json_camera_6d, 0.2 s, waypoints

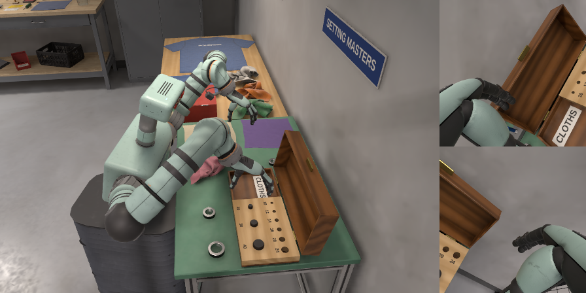R 82 111 932, 2 80 60, 99 9 -14, 81, tips 13 -10 103, 18 89 104, 3 90 105. L 77 -94 1249, 3 80 60, -98 -11 19, 70, tips 13 2 105, 18 -80 106, 3 -81 105. Base. Camera 1847, -2 -80 -60
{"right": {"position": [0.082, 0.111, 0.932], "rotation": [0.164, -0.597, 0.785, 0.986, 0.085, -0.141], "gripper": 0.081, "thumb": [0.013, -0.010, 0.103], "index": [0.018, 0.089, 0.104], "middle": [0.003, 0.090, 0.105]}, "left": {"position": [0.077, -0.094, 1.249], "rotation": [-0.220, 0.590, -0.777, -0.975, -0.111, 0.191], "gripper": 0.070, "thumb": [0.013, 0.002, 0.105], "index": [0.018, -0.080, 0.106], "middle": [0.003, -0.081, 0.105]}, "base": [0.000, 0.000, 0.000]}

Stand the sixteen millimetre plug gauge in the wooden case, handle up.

{"right": {"position": [0.082, 0.110, 0.932], "rotation": [0.163, -0.596, 0.786, 0.986, 0.084, -0.142], "gripper": 0.081, "thumb": [0.013, -0.010, 0.103], "index": [0.018, 0.089, 0.104], "middle": [0.003, 0.090, 0.105]}, "left": {"position": [0.089, -0.105, 1.280], "rotation": [-0.287, 0.574, -0.767, -0.957, -0.146, 0.250], "gripper": 0.050, "thumb": [0.013, -0.009, 0.105], "index": [0.018, -0.069, 0.106], "middle": [0.003, -0.069, 0.105]}, "base": [0.000, 0.000, 0.000]}
